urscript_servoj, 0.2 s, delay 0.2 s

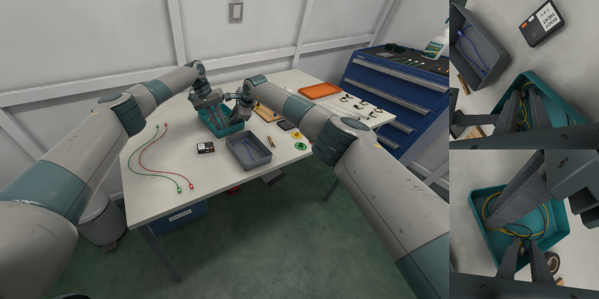R joints 82 -4 -80 41 -107 57 -62, 872 125 36, 43 36 -83, 84 19 51, 21. L joints 83 20 -78 42 102 -85 -161, 801 160 31, -4 -42 -91, 0 91 -42, 21. Torso joints 661. Camera 139 18 531, 71 14 -68, 20 -98 0
servoj([1.4228, -0.0647, -1.3933, 0.7198, -1.8602, 0.9869, -1.0813]) # right
rq_move(212) # right
servoj([1.4410, 0.3544, -1.3559, 0.7343, 1.7845, -1.4767, -2.8051]) # left
rq_move(212) # left
set_torso([0.661])

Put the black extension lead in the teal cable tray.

servoj([1.4263, -0.0564, -1.3944, 0.7382, -1.8618, 0.9934, -1.0700]) # right
rq_move(213) # right
servoj([1.4454, 0.3546, -1.3543, 0.7307, 1.7856, -1.4826, -2.8070]) # left
